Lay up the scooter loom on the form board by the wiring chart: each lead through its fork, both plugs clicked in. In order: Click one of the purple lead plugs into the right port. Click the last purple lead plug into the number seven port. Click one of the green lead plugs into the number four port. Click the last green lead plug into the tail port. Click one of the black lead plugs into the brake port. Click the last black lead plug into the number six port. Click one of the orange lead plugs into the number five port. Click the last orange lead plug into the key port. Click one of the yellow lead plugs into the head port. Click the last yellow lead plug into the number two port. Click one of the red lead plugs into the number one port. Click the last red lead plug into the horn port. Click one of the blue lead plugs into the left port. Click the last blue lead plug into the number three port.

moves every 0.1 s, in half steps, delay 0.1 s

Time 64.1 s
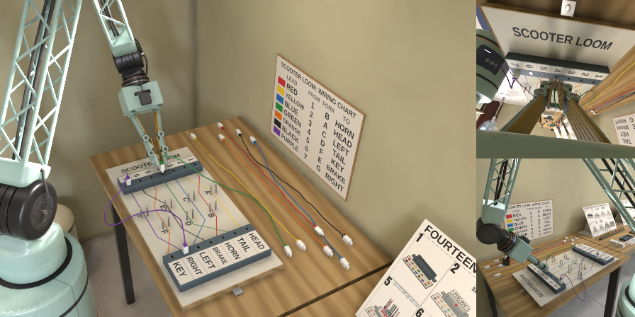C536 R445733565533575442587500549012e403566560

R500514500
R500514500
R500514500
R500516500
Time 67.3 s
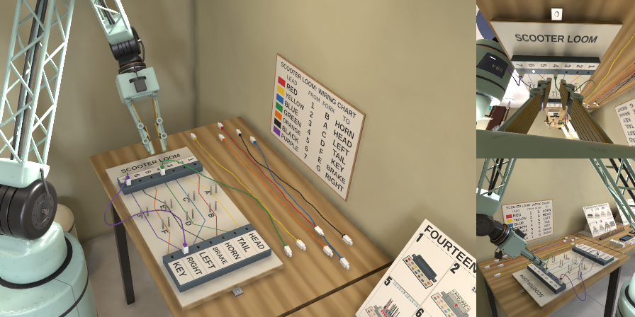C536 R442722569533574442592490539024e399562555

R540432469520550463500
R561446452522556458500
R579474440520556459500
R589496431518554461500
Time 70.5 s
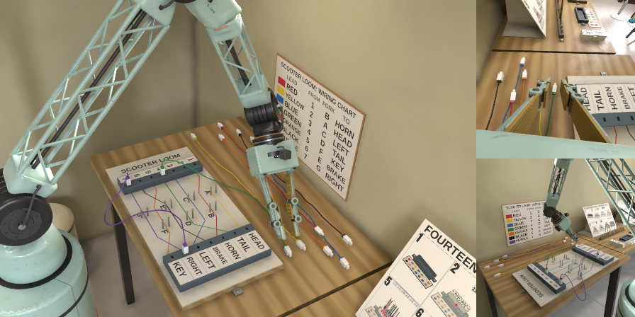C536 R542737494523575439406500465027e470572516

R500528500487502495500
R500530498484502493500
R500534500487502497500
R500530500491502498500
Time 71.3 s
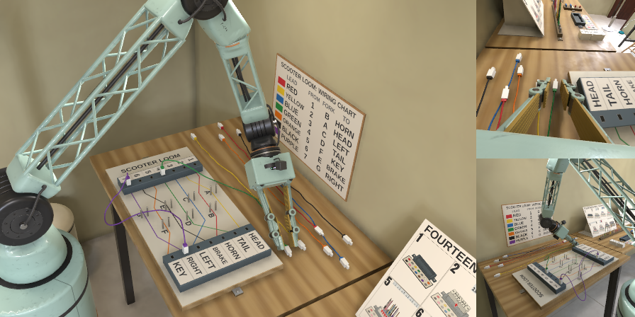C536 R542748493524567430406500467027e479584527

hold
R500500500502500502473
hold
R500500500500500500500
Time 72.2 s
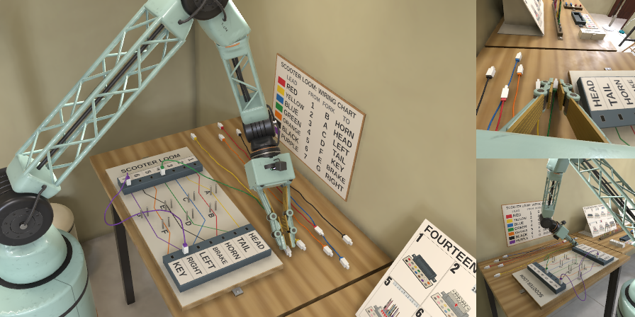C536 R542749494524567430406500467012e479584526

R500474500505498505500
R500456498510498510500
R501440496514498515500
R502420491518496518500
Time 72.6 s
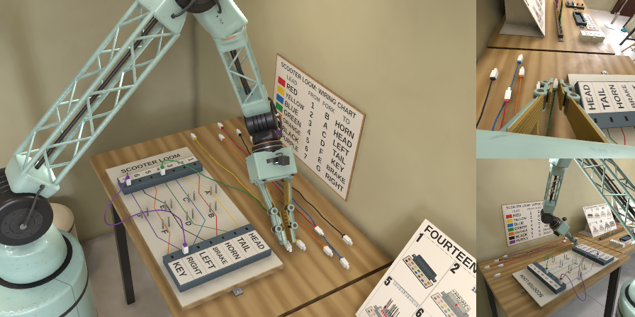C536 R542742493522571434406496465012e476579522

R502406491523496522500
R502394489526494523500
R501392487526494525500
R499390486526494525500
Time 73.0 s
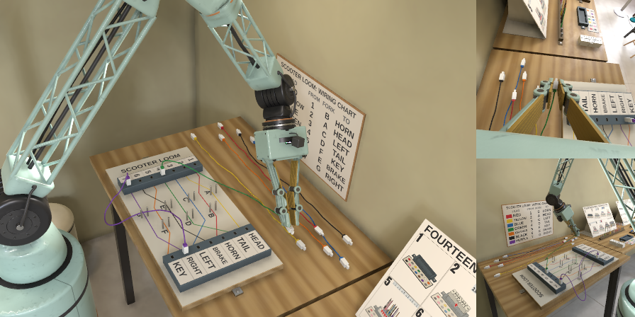C536 R542722492513584447409489459012e463563506

R497390484526492525500
R490392482526492525500
R483394479528492525500
R472398477530490524500
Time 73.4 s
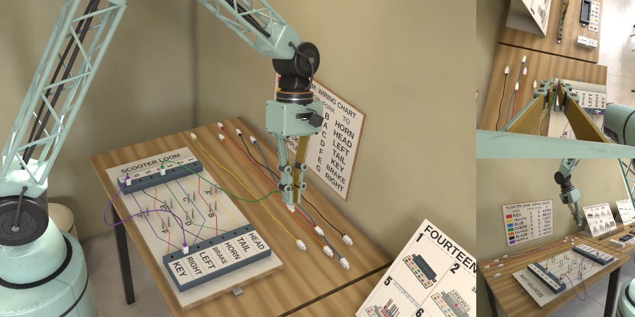C536 R540699488501594465415483451012e450551489

R463400473529490522500
R455406471529490522500
R446414469529490522500
R437426465532490524500
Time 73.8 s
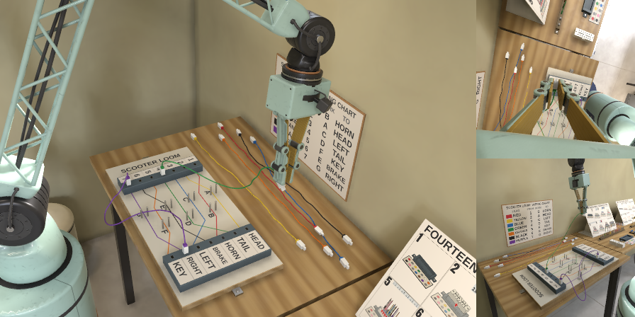C536 R532678482490598485422483440012e438544476

R430438462531490522500
R427456457533490521500
R424472453533490521500
R425490449531490520500
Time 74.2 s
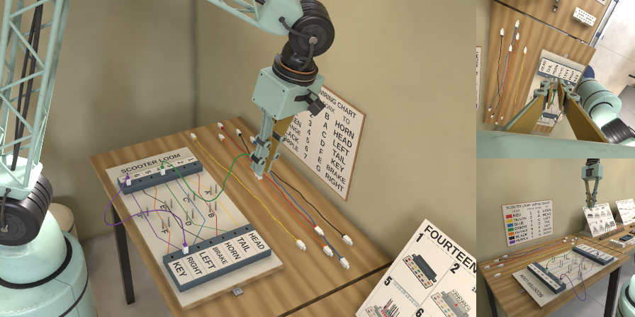C536 R517667474479598507429490431012e427540466

R430506450529490518500
R439516456524490515500
R451518464519492512500
R466516475512494510500
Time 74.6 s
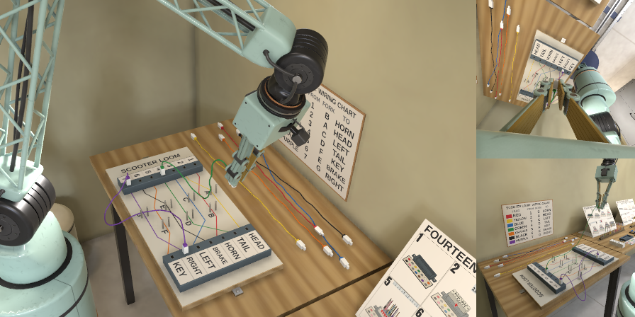C536 R504668464469592525434499425012e424539458

R478514482508496507500
hold
R497504497
hold
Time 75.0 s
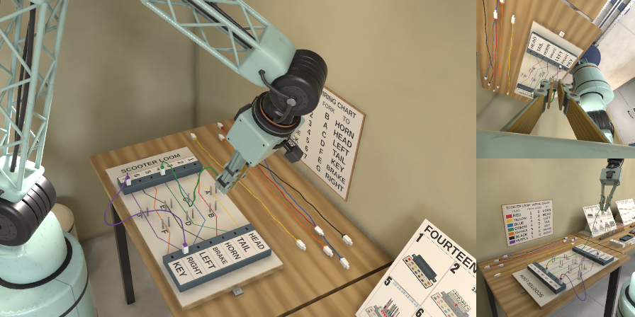C536 R500670461466589530435501424012e426539454

hold
hold
hold
hold
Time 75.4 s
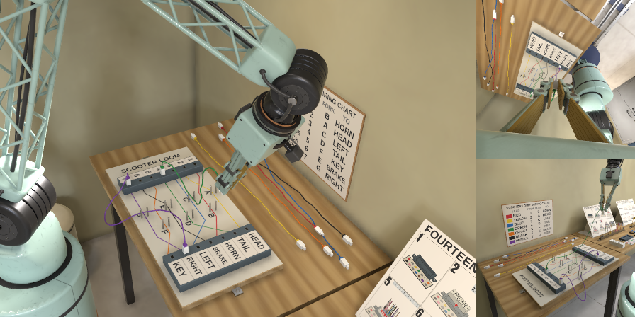C536 R500670461465589529436500423012e426539455

R498502500
R496506501500498502500
R492510500500496502500
R492512500500496500500
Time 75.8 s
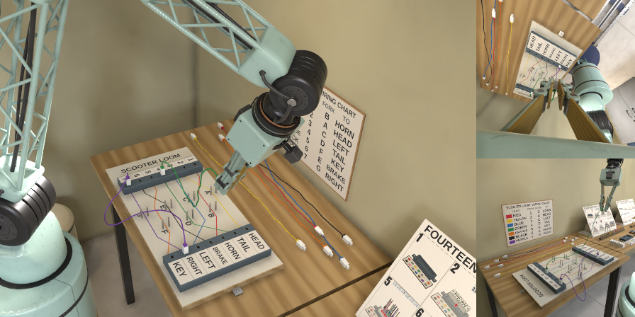C536 R499671461465589529436500423012e426540455

R490512500500496500500
R492514500500496500500
R494512501500496500500
R496506501
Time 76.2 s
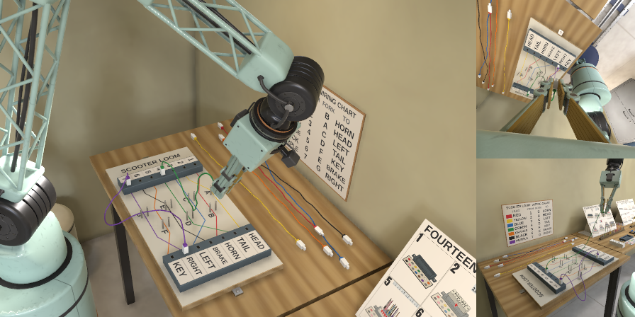C536 R497674461464589528439500421012e427540455

R498502500
hold
hold
R498502502500498500500
R497504505
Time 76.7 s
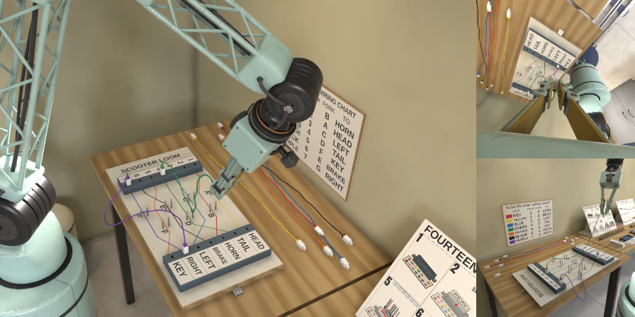C536 R497675461464589528439500421012e427540455

R493508508
R492510510
R489516517500498498500
R489520523
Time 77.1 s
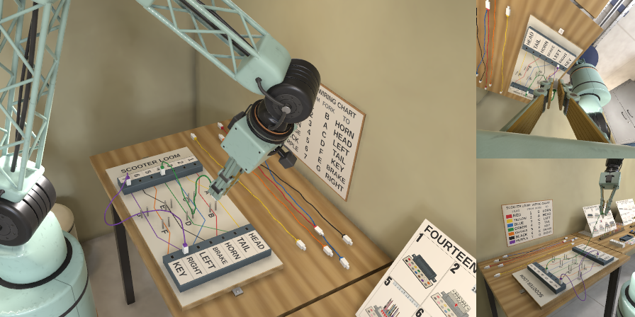C536 R496676463463589528440500420012e427540455

R486526530
R485530532500500500500
R485532534500500500500
R488534538498502502500
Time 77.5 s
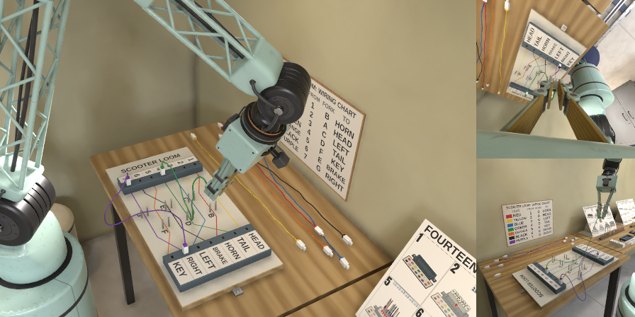C536 R493681469463589526441499419012e427540457

R496534538497506505500
R507534539493508508500
R518528535490512512500
R526526535487516517500
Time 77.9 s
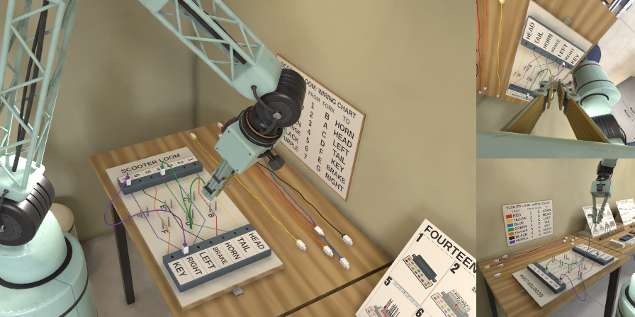C536 R492689477460589524439494421012e432541460

R534524533484518520500
R540522532482520520500
R544522531480520521500
R542522532480520521500
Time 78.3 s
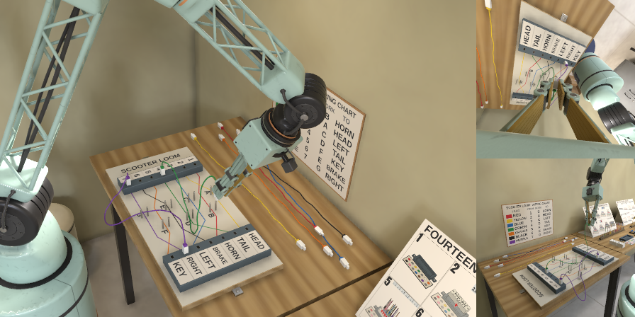C536 R499694484451585519432476431012e448548465

R542524532478520521500
R539524528478520521500
R536532525482518518500
R533542519487516517500
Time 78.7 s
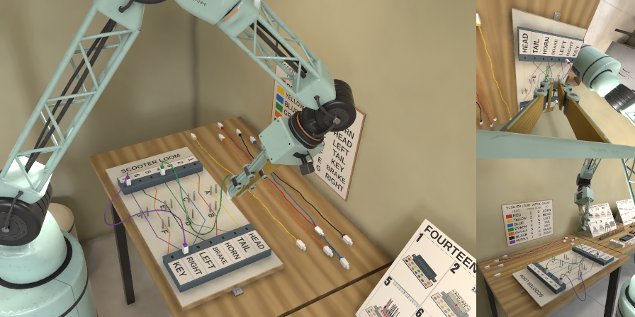C536 R507698490440579512428454447012e465558471

R528554514495514513500
R522562507500512508500
R513566501508512500500
R507564496517510494500
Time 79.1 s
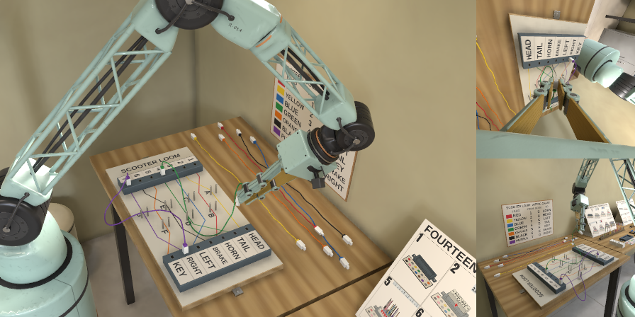C536 R513709493433573513430443458012e481570473

R502556491522508487500
R499548488524508480500
R495538485525506476500
R493530485527506472500
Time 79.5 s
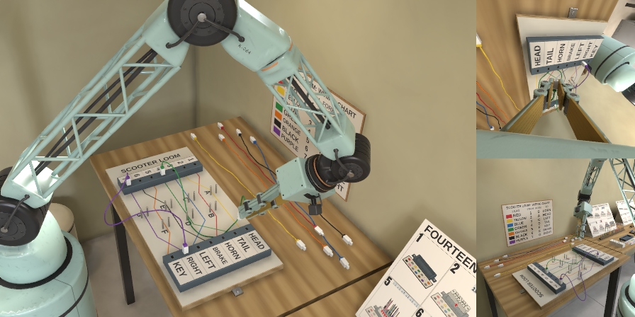C536 R514721492438573527425453454012e486574467

R491526486526506470500
R489524488524506470500
R488524492523504472500
R487520497520502477500
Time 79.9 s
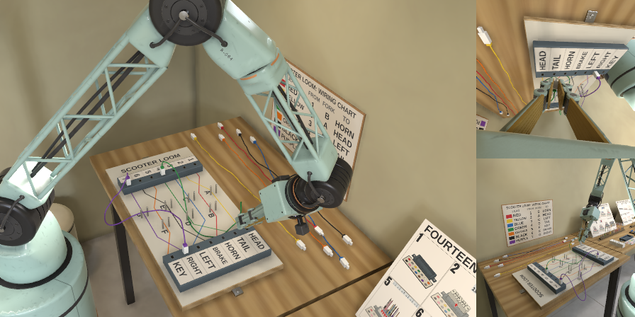C536 R512728490453576545416478450012e481569457

R488518503517502482500
R489516506513502487500
R489512506510502492500
R491508506507500494500
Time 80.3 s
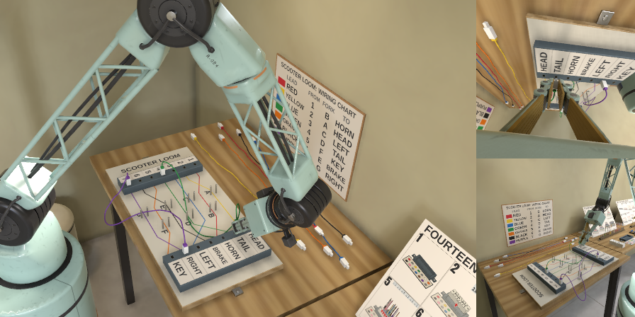C536 R510732490465575555413496450012e478568451

hold
hold
R498500500
hold
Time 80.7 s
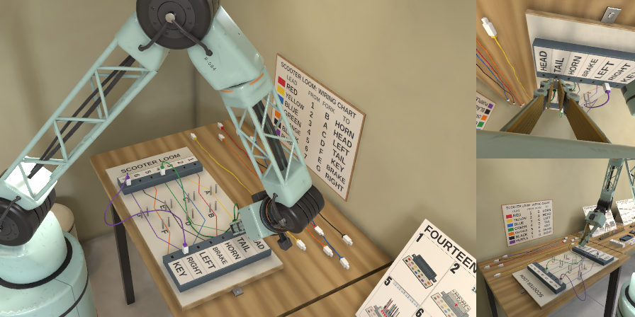C536 R509733491467575558413500450012e478568450

hold
hold
R502500500502500502500
R502502500505500503500
R502506498511500506500
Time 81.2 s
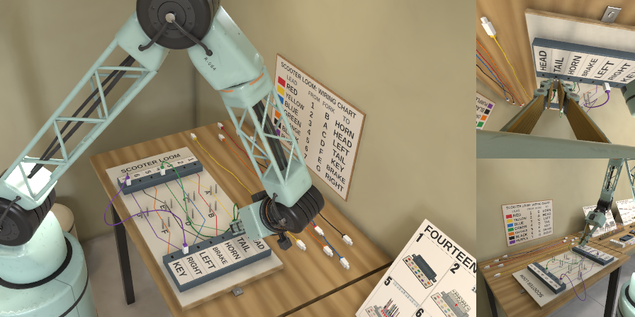C536 R509733491466574558413500450012e478568450

R502508498514502507500
R503506497516502509500
R502506498514500507500
R502504498510500506500
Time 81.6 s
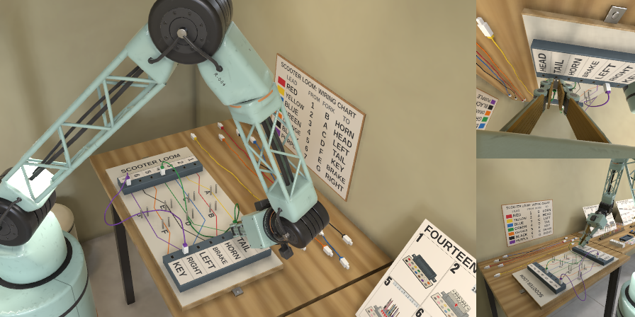C536 R509734490463567564413500451012e484573445

R500504498507502503500
R502504500
R500506500
R500510500
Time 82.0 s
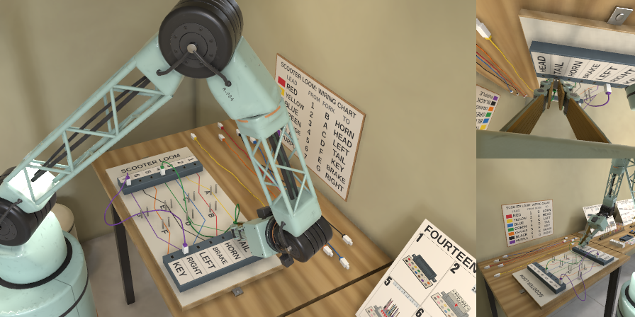C536 R509735490462563568413501451012e488577442

R500514500
R500514500
R500518500498498500500
R500518500
